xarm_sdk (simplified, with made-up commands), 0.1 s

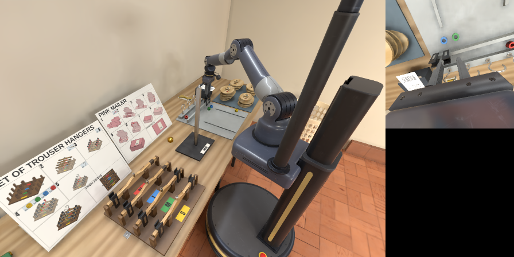R 652 -223 135, 0 1 -100, -27 96 1, 34. Base. Camera -172 795 776, 55 -58 -60, -71 -70 4
arm.set_servo_cartesian([651.8, -222.6, 134.7, 179.4, 0.3, -164.2])
arm.set_gripper_position(261)
base.move(0.0, 0.0, 0.0)

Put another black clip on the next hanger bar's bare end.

arm.set_servo_cartesian([663.3, -233.7, 121.7, 180.0, 0.3, -164.7])
base.move(0.0, 0.1, 0.0)
